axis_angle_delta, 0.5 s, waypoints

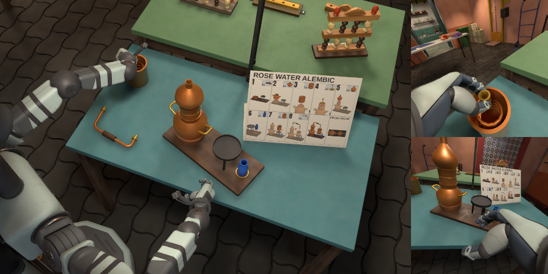R 495 -263 158, -1 64 -77, 100 1 0, 56, tips 13 5 105, 20 73 106, 5 74 105, -8 34 55. L 698 355 144, 56 11 -82, 20 -98 1, 16, tips 12 -24 104, 21 -53 106, 6 -53 105, -8 -34 50. Base. Camera 120 -707 1427, 36 38 -85, 74 -67 1

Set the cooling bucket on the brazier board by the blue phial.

right position: 0.0 0.0 0.1; gripper: 5.6; thumb: 0.0 0.0 0.0; index: 0.0 0.0 0.0; middle: 0.0 0.1 0.0; ring: 0.0 0.0 0.0
left position: 0.0 0.0 3.4; rotation: 0.44 -0.84 0.32 0.2; gripper: 0.0; thumb: 0.3 -2.1 -0.7; index: -0.2 1.2 -0.4; middle: -0.1 0.9 -0.4; ring: 0.0 -0.1 -0.2
base: 0.0 -0.1 0.0
